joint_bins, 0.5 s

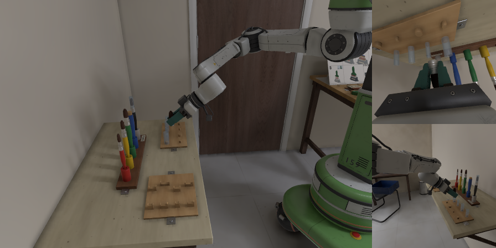R joints 86 88 -105 107 -147 53 -104, 824 -334 93, 67 -39 -63, 51 86 0, 22. Torso joints 388. Camera 1158 489 526, -39 -80 -46, -89 46 -4

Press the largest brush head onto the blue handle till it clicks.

90 153 144 71 189 110 84 0 127
